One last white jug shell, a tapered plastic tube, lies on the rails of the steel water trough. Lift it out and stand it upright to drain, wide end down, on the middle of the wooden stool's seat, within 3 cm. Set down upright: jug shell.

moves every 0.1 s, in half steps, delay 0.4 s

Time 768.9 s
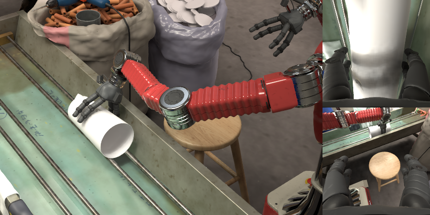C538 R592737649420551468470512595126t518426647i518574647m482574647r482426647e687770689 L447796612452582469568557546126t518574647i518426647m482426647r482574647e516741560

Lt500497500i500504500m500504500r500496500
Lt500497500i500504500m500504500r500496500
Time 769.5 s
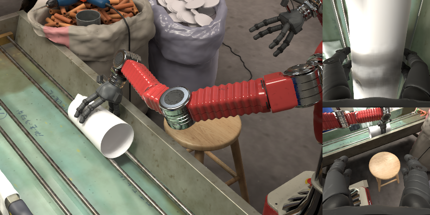C538 R592737649420551468470512595126t518426647i518574647m482574647r482426647e687770689 L447796612452582469568557546118t518567647i518434647m482434647r482567647e516741560

Lt500502500i500504500
Lt500497501i500505501m500507501r500493501
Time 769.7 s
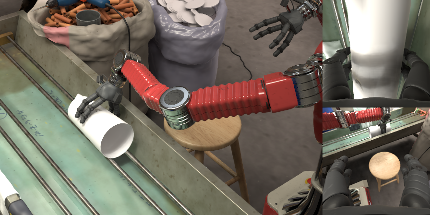C538 R592737649420551468470512595126t518426647i518574647m482574647r482426647e687770689 L447796612452582469568557546112t518565647i518437647m482436647r482565647e516741560

Lt500491502i500513502m500515502r500485503
Lt500485502i500521502m500522502r500478503
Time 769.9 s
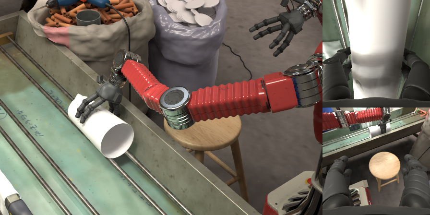C538 R592737649420551468470512595126t518426647i518574647m482574647r482426647e687770689 L447796612452582469568557546109t518563647i518439647m482436647r482566647e516741560

hold
Li500520501
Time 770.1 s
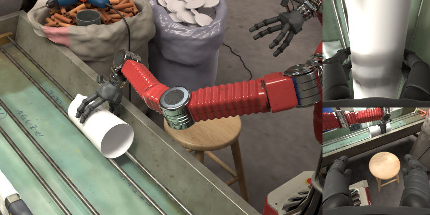C538 R592737649420551468470512595126t518426647i518574647m482574647r482426647e687770689 L447796612452582469568557546109t518564647i518440647m482436647r482566647e516741560

Lr500480503
hold
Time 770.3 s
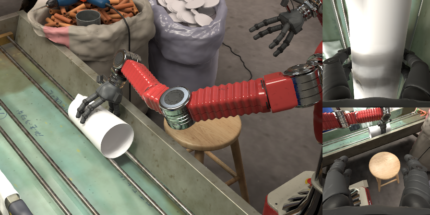C538 R592737649420551468470512595126t518426647i518574647m482574647r482426647e687770689 L447796612452582469568557546106t518562647i518441647m482438647r482564647e516741560

hold
R501494498
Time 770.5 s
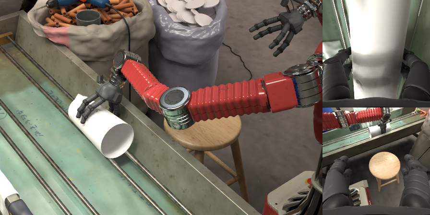C538 R592737649420551468470512595126t518426647i518574647m482574647r482426647e687770689 L447796612452582469568557546104t518561647i518442647m482439647r482563647e516741560

R501486498e506486501 L498486499e502486501
R503472499502500501500e511470501 L498470499502500501500e502468501
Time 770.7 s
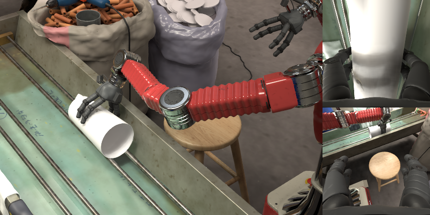C538 R592737649420551468470512595126t518426647i518574647m482574647r482426647e687770689 L447796612452582469568557546103t518561647i518442647m482439647r482563647e516741560

R504458497e516454499 L500452500e505448503
R504450497e514444498 L503444499e507440503
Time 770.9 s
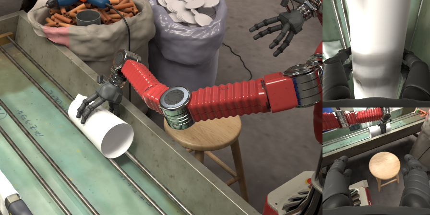C538 R592737649420551468470512595126t518426647i518574647m482574647r482426647e687770689 L447796612452582469568557546103t518561647i518442647m482439647r482563647e516741560

R501442498e509438500 L502438501e506436505
R501444498e510442498 L500442500e508440506
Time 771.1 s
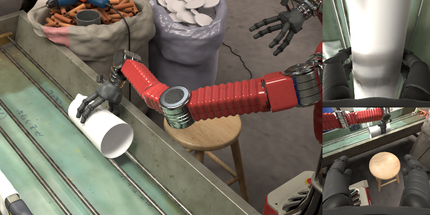C538 R592735649420551468470512595126t518426647i518574647m482574647r482426647e687769689 L446795612452582469568557546103t518561647i518442647m482440647r482563647e516740560

R501452498e514450493 L501450498e510448507
R501452498e515448492 L501450498e511446505
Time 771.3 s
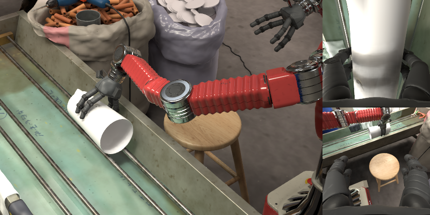C538 R592730649420551469470511595126t518426647i518574647m482574647r482426647e688764689 L446789612452582469567557547103t518561647i518442647m482440647r482563647e516735560

R503450499502500501500e514448493 L503450499e510446507
R503454499e515450492 L502454501e512448508
